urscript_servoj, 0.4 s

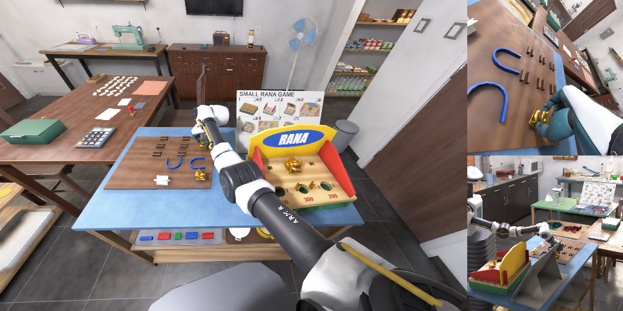R joints 67 -10 40 15 -69 -49, 729 -68 848, 13 -11 -98, 62 78 0, 10, tips 15 27 124, 17 61 126, 7 43 71, -10 40 63, -21 39 57. Torso joints 276. Base. Head -17 41. Camera 119 -27 1375, 66 -22 -72, -30 -95 3
servoj([1.1666, -0.1761, 0.6931, 0.2572, -1.2011, -0.8529])
rq_move(228)
set_thumb([0.015, 0.027, 0.124])
set_index([0.017, 0.061, 0.126])
set_middle([0.007, 0.043, 0.071])
set_ring([-0.010, 0.040, 0.063])
set_little([-0.021, 0.039, 0.057])
set_torso([0.276])
set_base([0.000, 0.000, 0.0000])
set_head([-0.3020, 0.7113])

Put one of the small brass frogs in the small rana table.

servoj([1.1802, -0.1801, 0.7562, 0.2482, -1.2725, -0.8282])
rq_move(255)
set_thumb([0.017, 0.044, 0.120])
set_index([0.019, 0.044, 0.120])
set_middle([0.007, 0.044, 0.067])
set_ring([-0.010, 0.040, 0.059])
set_little([-0.021, 0.040, 0.054])
set_base([0.000, 0.000, -0.0005])
